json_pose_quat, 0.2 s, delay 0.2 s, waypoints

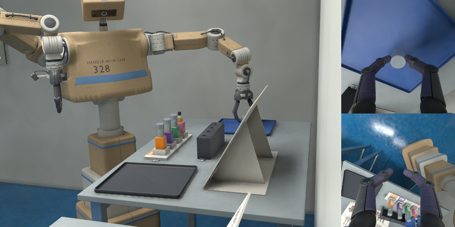R 269 -325 1071, 0 0 -100, -92 40 0, 23, tips 0 -20 146, 0 20 146. L 369 536 894, 0 0 -100, 35 94 0, 29, tips 0 23 146, 0 -23 147. Base. Camera 1752 -806 1357, -81 54 -21, 56 83 -5
{"right": {"position": [0.269, -0.325, 1.071], "rotation": [0.000, 0.547, -0.837, 0.000], "gripper": 0.023, "thumb": [0.000, -0.020, 0.146], "index": [0.000, 0.020, 0.146]}, "left": {"position": [0.369, 0.536, 0.894], "rotation": [0.001, -0.176, -0.984, -0.002], "gripper": 0.029, "thumb": [0.000, 0.023, 0.146], "index": [0.000, -0.023, 0.147]}, "base": [0.000, 0.000, 0.000]}

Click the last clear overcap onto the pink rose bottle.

{"right": {"rotation": [-0.002, 0.549, -0.836, -0.001]}, "left": {"position": [0.368, 0.536, 0.894], "rotation": [0.000, -0.171, -0.985, 0.000], "gripper": 0.011, "thumb": [0.000, 0.009, 0.141], "index": [0.000, -0.001, 0.138]}}
